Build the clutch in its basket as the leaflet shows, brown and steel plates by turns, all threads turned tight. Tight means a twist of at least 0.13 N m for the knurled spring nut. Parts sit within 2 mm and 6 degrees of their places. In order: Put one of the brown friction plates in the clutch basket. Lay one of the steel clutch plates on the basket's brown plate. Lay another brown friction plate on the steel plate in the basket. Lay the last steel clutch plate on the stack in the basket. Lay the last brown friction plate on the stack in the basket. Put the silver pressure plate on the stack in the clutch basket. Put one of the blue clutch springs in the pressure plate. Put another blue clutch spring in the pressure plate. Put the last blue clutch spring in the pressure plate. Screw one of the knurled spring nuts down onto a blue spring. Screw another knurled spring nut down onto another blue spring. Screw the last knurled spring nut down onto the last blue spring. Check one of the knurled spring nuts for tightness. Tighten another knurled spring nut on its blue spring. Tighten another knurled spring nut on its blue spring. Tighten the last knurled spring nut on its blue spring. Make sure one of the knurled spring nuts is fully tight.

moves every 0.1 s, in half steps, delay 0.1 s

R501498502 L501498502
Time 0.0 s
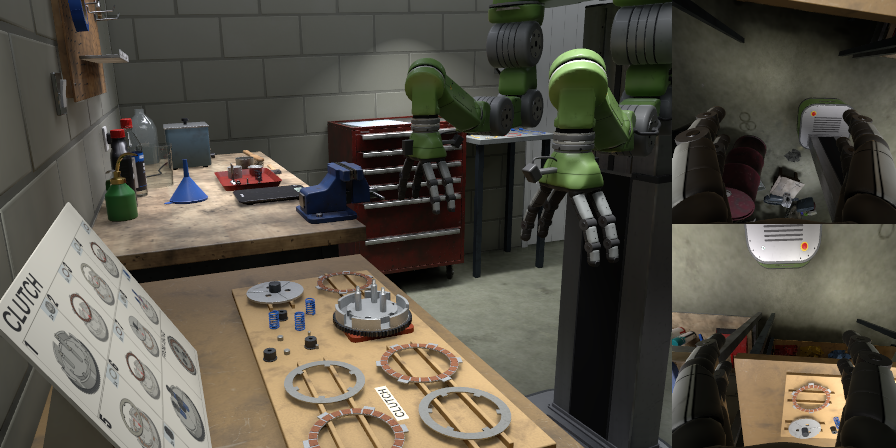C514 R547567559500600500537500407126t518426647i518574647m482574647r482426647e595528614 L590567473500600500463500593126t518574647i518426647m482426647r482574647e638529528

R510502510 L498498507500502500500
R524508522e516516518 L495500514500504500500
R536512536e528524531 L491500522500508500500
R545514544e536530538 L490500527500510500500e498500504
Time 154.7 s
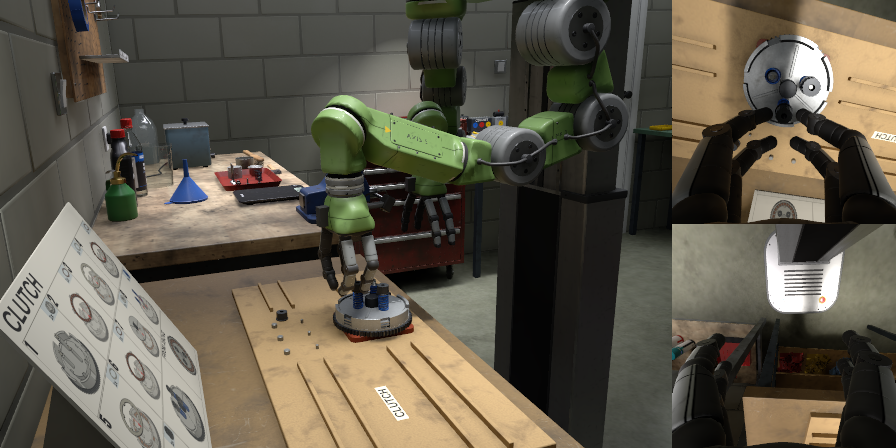C514 R550590574500600500537500407126t518426647i518574647m482574647r482426647e575550643 L502580472500600500555500417025t518521647i518480647m482484645r482516645e573534498

L517498490500380500500t500494500i500505500e510502500
L518500494500380500500t500495500i500506499m500503500r500497500e511506502
L515500497500404500500t500497499i500505498m500503499r500497499e510504503
L509502498t500494497i500510496m500508497r500493497
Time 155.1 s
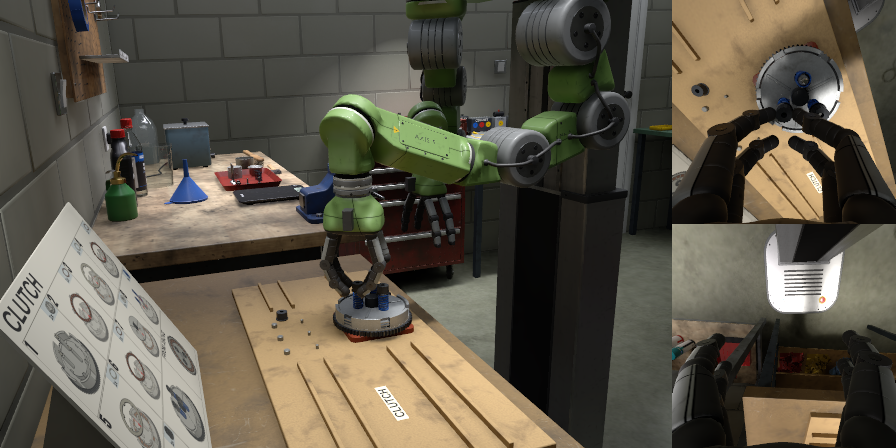C514 R550590574500600500537500407126t518426647i518574647m482574647r482426647e575550643 L505580470500600500599500486016t518515647i518484647m482487646r482513646e575535498

L498502501500514500500t500491495i500514494m500511495r500489495
L490502503500572500500t500491496i500513495
L485500506500608500500t500490496i500514495m500507497r500493497
L484500509500620500500r500494498
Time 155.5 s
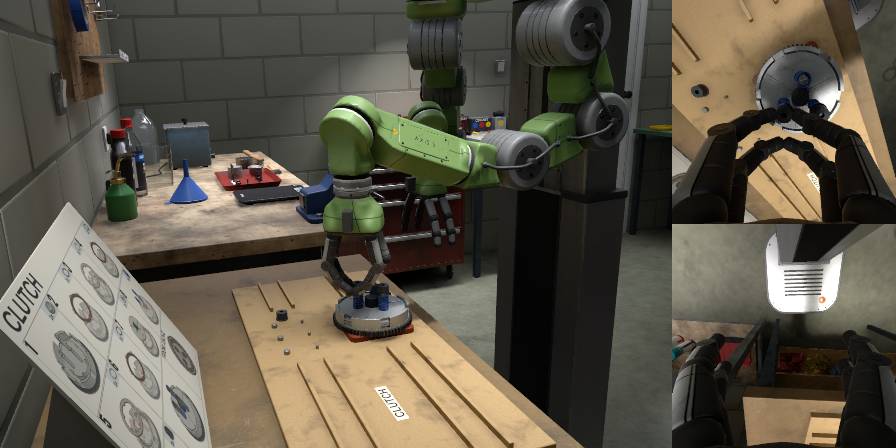C514 R550590574500600500537500407126t518426647i518574647m482574647r482426647e575550643 L504580470500600500594500466014t518515646i518485646m482494643r482506643e574536498

L488500514500622500500
L492500516500622500500t500491497e492508503
L495500516500622500500e498502504
L499500518500620500500e502502506
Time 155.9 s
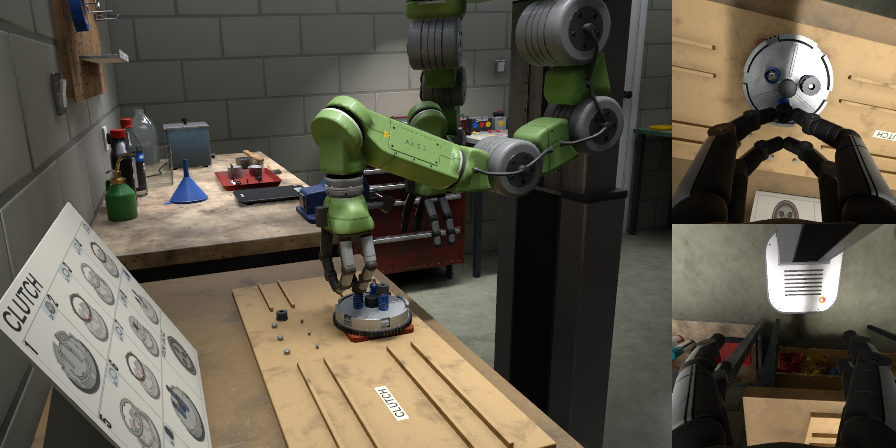C514 R550590574500600500537500407126t518426647i518574647m482574647r482426647e575550643 L502580473500600500535500406014t518515646i518485646m482494644r482506644e571539498

L503500518500620500500e506504508
L507500517500622500500e510502507
L510500517500622500500e513502508
L513500515501620502500e516502508
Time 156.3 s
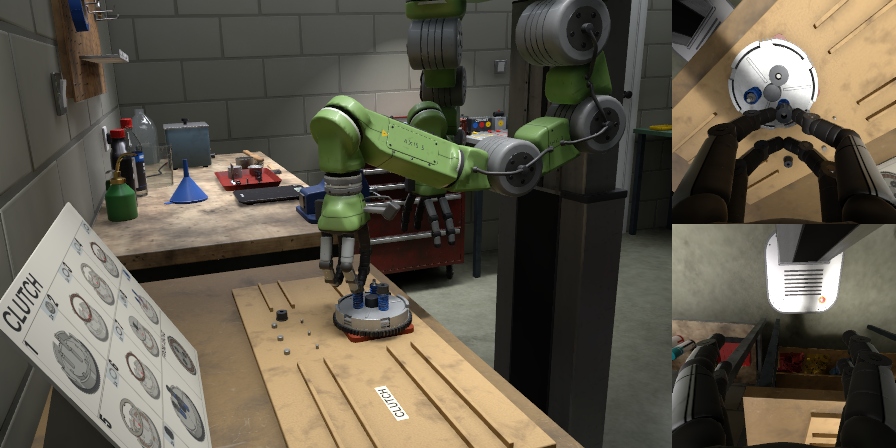C514 R550590574500600500537500407126t518426647i518574647m482574647r482426647e575550643 L502580477500600500451500413014t518515646i518485646m482494644r482506644e572539499

L514498509501594502500t500495498i500507498m500503499r500497499e515498507
Lt500499500i500500501m500501500r500499500e510494503
L504498499t500501500i500499500m500499500r500501500
Lt500501500i500498500m500498500r500502500
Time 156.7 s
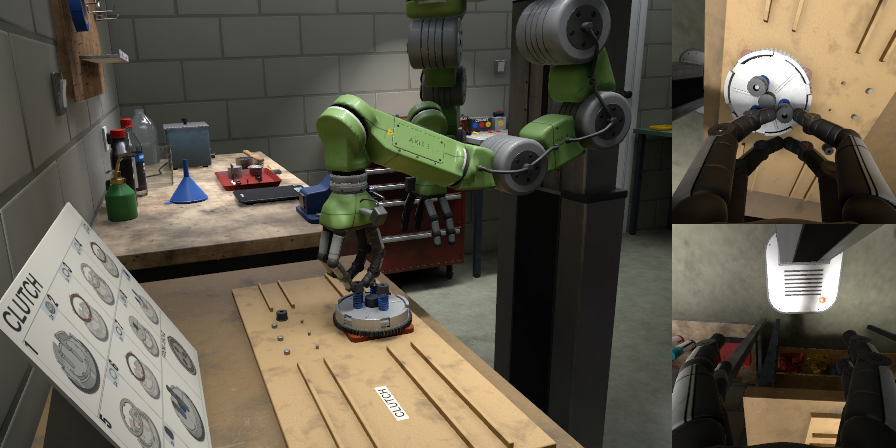C514 R550590574500600500537500407126t518426647i518574647m482574647r482426647e575550643 L504580479500600500414500449016t518516647i518484647m482493644r482507644e575539500

L502498499t500502499i500498499m500498499r500502499
L502498499500500500500t500502500i500497500m500497500r500503500
Lt500504500i500496500m500496500r500504500
Lt500502500i500498500m500493501r500508501
L498498497500474500500m500492502r500508502
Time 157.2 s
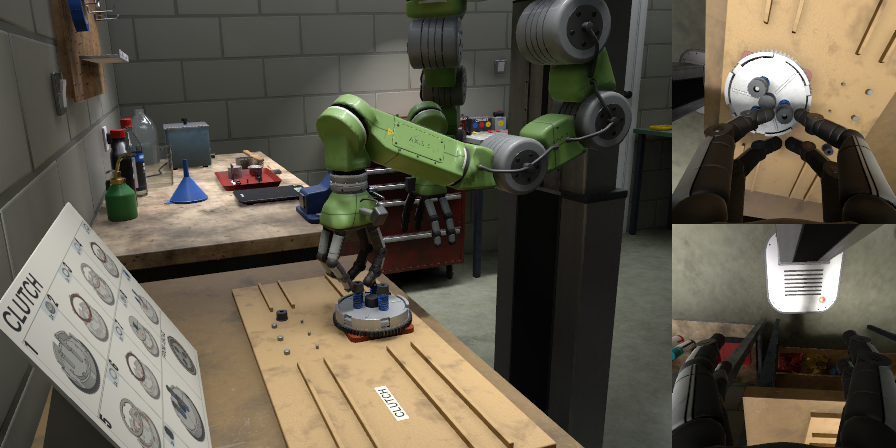C514 R550590574500600500537500407126t518426647i518574647m482574647r482426647e575550643 L504580478500600500414500448022t518519647i518481647m482490644r482510644e575538500

L491498492500428500500m500493502r500507502
L491500487500394500500m500495502r500505502
L493500483498380501500m500497501
L496498481498378501500m500498501r500502501e494492495
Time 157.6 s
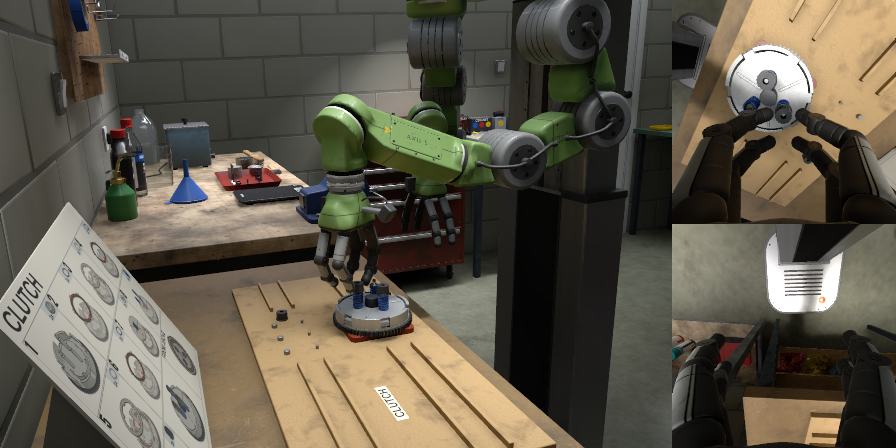C514 R550590574500600500537500407126t518426647i518574647m482574647r482426647e575550643 L502580477500600500443500418024t518520646i518480647m482482646r482518646e574536499

L499498481500378500500e492502493
L503500483500380500500e495502494
L507500482500380500500e502498496
L511498485500380500500t500495500i500505500m500505500r500495500e505502496
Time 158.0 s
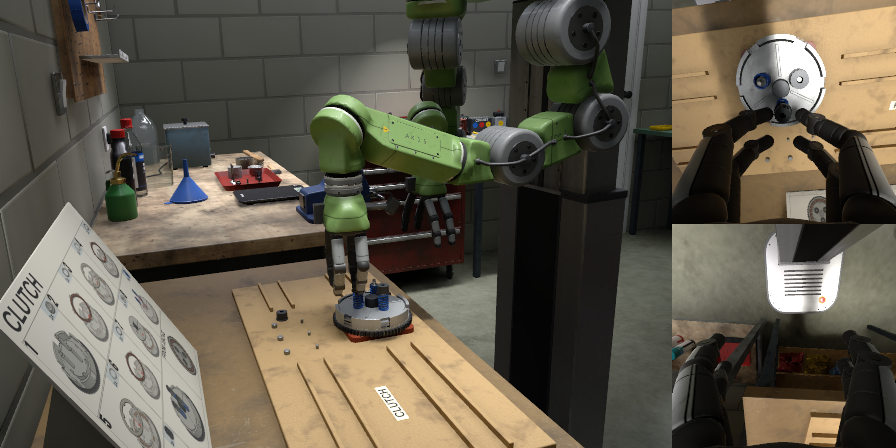C514 R550590574500600500537500407126t518426647i518574647m482574647r482426647e575550643 L502580473500600500526500403024t518520646i518480647m482480647r482520647e572534498

L515498487500378500500e508506497
L517500490500378500500i500505500m500505500r500495500e510504500
L520500493500380500500t500496500i500499500m500505500r500495500e514500502
L515500497500406500500t500497499i500505498m500505498r500496498e512492503
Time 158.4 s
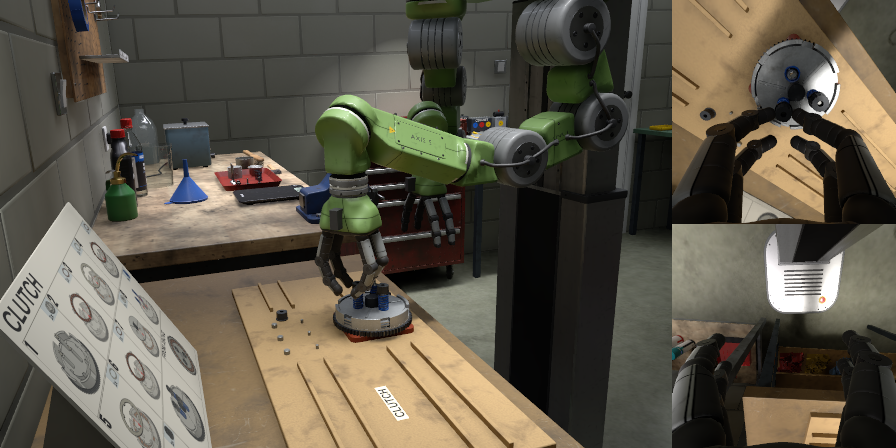C514 R550590574500600500537500407126t518426647i518574647m482574647r482426647e575550643 L504580470500600500590500457017t518516647i518483647m482485647r482515647e574535498

Lt500494497i500511496m500509496r500492496e507492502
L498502501500514500500t500493497i500512496m500509496r500491496
L490502503500572500500t500494497i500509497m500505498r500495498
L485500506500608500500t500497499i500505499m500497501r500502501
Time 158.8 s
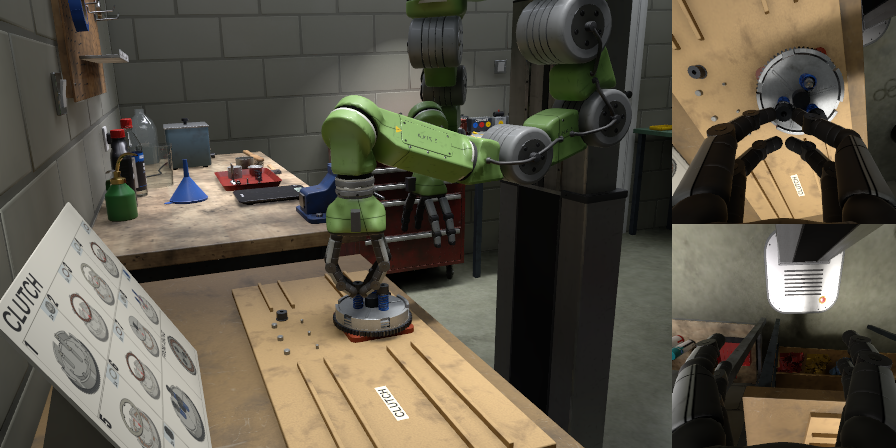C514 R550590574500600500537500407126t518426647i518574647m482574647r482426647e575550643 L506580470500600500600500491015t518515646i518484646m482493644r482508644e575534498

L485500511500622500500t500496499i500506498m500498501r500502501
L488500514500622500500i500508497m500500499r500499500
L492500516500622500500t500494498i500509497m500503499
L496500518500622500500t500493497i500511496m500504498r500496498e495512504
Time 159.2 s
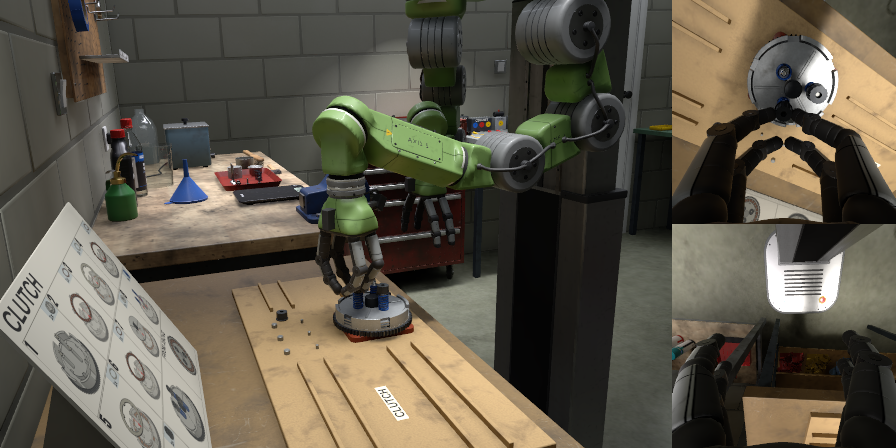C514 R550590574500600500537500407126t518426647i518574647m482574647r482426647e575550643 L502580471500600500563500422015t518515646i518484646m482492644r482509644e572537498

L501500519500622500500i500512496m500504499r500496498e502508506
L506500518500620500500t500492497i500513495m500504498r500495498e508502507
L510500517500620500500r500496498e510504507
L513500515500622500500e513502508
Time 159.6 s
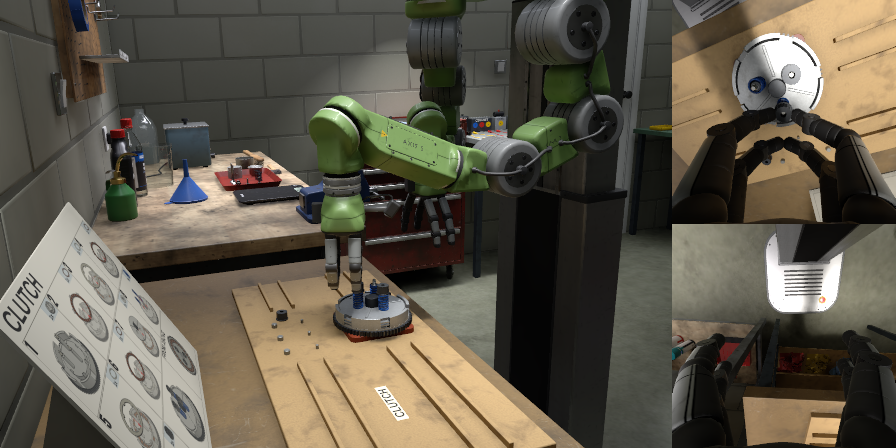C514 R550590574500600500537500407126t518426647i518574647m482574647r482426647e575550643 L501580475500600500482500402014t518514646i518484646m482494643r482507643e572539498

Re500502500 L517500513500622500500e516500508
L516498508500594500500t500496498i500507498m500502499r500498499e514500505
L510498500500546500500t500501500i500501500m500500501r500500501e507502502
Re500502500 L502496493500486500500i500499500m500499500r500501500e500492500
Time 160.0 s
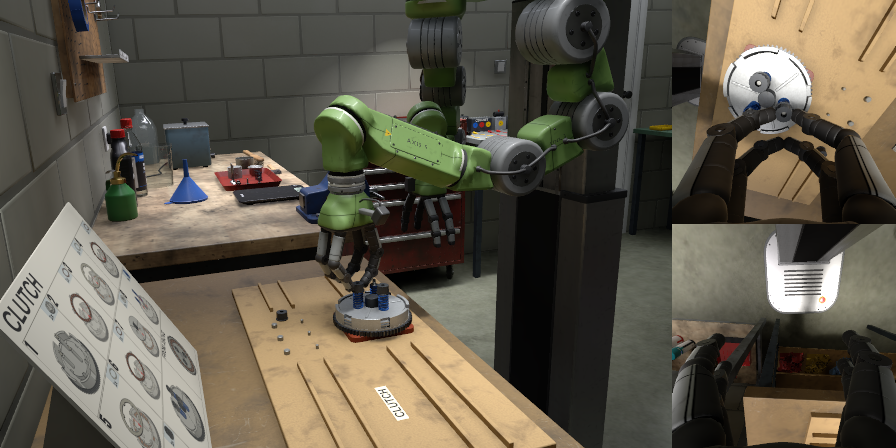C514 R550590574500600500537500407126t518426647i518574647m482574647r482426647e575550643 L503580479500600500417500444014t518515646i518484646m482494643r482507643e574539500

L496498488500428500500t500501500i500498500m500498500r500502500
L492498486500392500500t500502500i500498500m500498500r500502500
L493500483500378500500t500503500i500497500m500497500r500503500
L494498482500378500500t500503500m500497500r500503500e494486495
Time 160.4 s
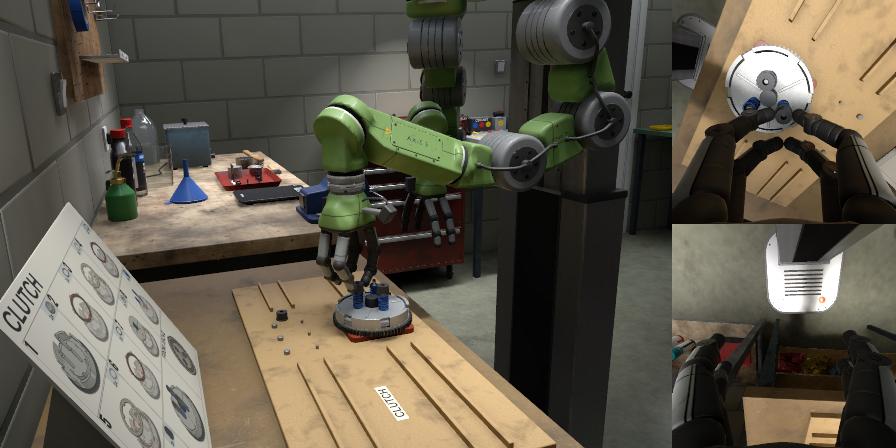C514 R550590574500600500537500407126t518426647i518574647m482574647r482426647e575550643 L502580477500600500443500418019t518517646i518482647m482492643r482508644e574536499

L499498481500380500500t500501500e495496494
L504498482500380500500t500501500m500494502r500506502e498500494
L509500481499378498500i500501500m500493502r500507502e502502496
L511500485499378498500t501496500i500505500m500499503r500501503e505502496
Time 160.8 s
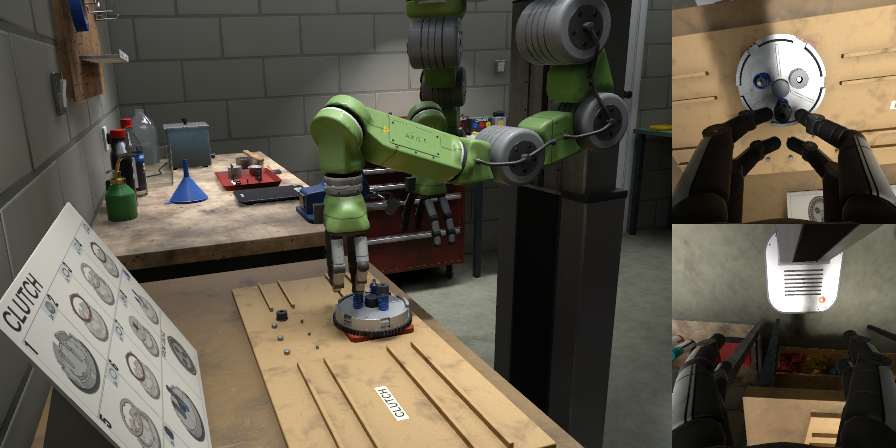C514 R550590574500600500537500407126t518426647i518574647m482574647r482426647e575550643 L502580473500600500525500403024t518519646i518479647m482489644r482512644e573534498

L513498488500380500500m500501502e509502498
L516498491500380500500t501496500i500505500e513504501
L520500493500378500500t500496500i500501500m500502500r500497500e514504502
L516500495500404500500t500497499i500505498m500504498r500496498e512504503
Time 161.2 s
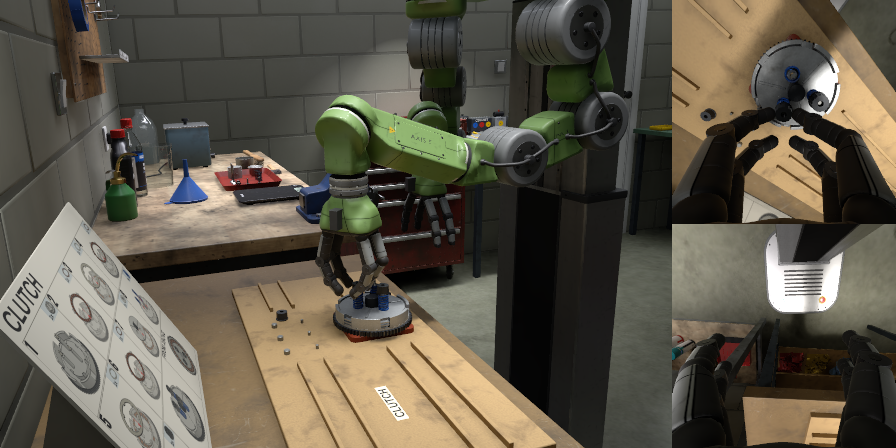C514 R550590574500600500537500407126t518426647i518574647m482574647r482426647e575550643 L504580470500600500590500456017t519516647i518483647m482486647r482514647e574535498

L509502498t500494497i500510496m500508496r500491496
L498502501500516500500t500492496i500515494m500512495r500488494
L488500504500572500500t500495498i500510496m500505498r500495498
L485500506500608500500t500497499i500508497m500501500r500499500
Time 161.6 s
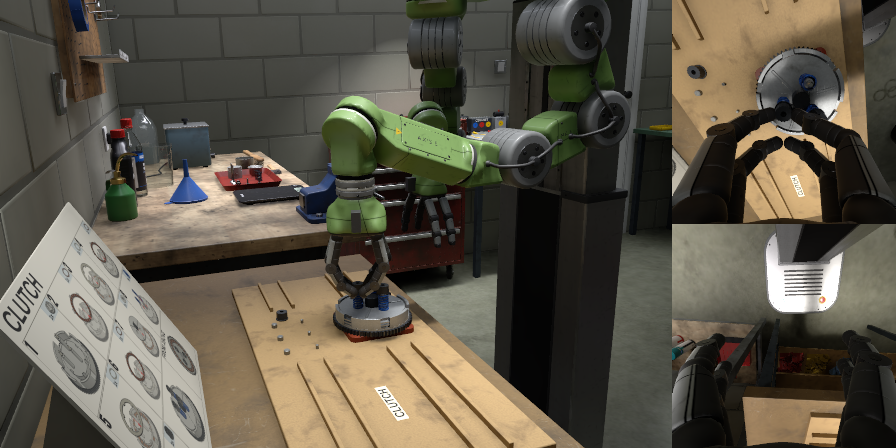C514 R550590574500600500537500407126t518426647i518574647m482574647r482426647e575550643 L506580470500600500600500491014t518514646i518484646m482493644r482506644e575536498

L485500511500620500500t500498499i500506498m500499501r500501501
L488500514500622500500t500496499i500508498m500501500r500499500
L492500516500622500500t500495498i500509497m500502499r500498499e494510502
L495500516500620500500t500494498i500510496m500504498r500496498e499502506
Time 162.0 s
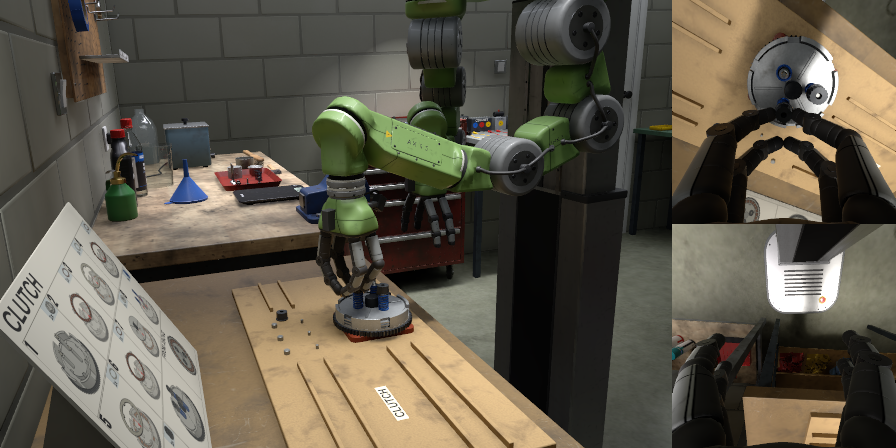C514 R550590574500600500537500407126t518426647i518574647m482574647r482426647e575550643 L502581472500600500563500422015t518515646i518484646m482492644r482507644e572539497

L500500517500620500500t500493498i500512496m500505498r500495498e502502506
L503500518500622500500t500492497i500513495m500506497r500494497e508502507
L507498517501622502500e510502507
L512498516501622502500t500493497e513500508
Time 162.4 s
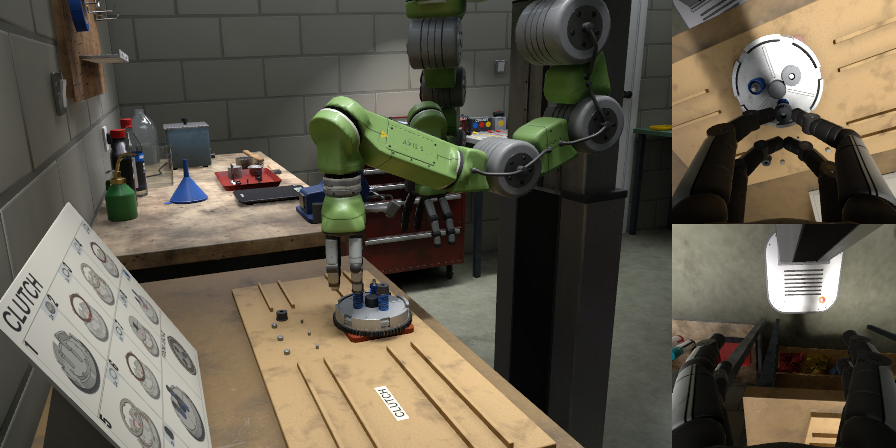C514 R550590574500600500537500407126t518426647i518574647m482574647r482426647e575550643 L501581475500600500482500402014t518514646i518484646m482493644r482506644e571539498

L517500513500622500500e516500508
Re500500500 L515498507500594500500t500496499i500507498m500503499r500497499e515494507
L508496501500546500500t500499500i500500501m500500501r500500501
Lt500501500i500499500m500499500r500501500
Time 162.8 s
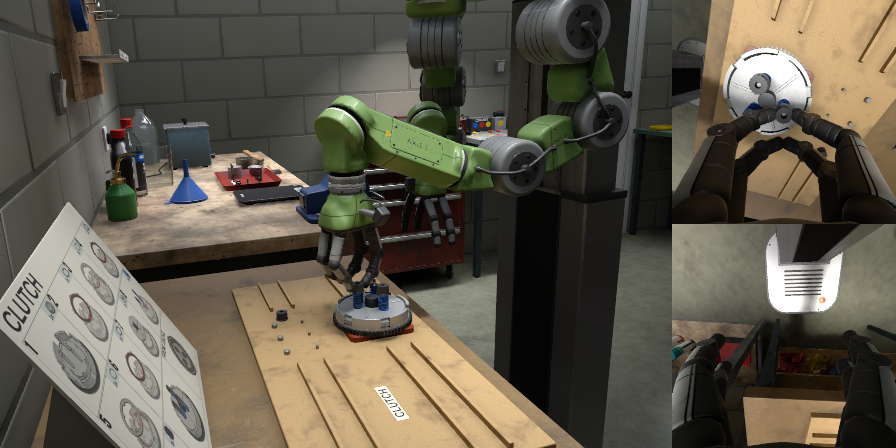C514 R550590574500600500537500407126t518426647i518574647m482574647r482426647e575550643 L503581479500600500417500445014t518515646i518484646m482494644r482506644e574539500

Lt500501500i500498500m500498500r500502500
Lt500502499i500498499m500498499r500502499
Lt500503500i500497500m500497500r500503500
Li500497500m500497500r500503500
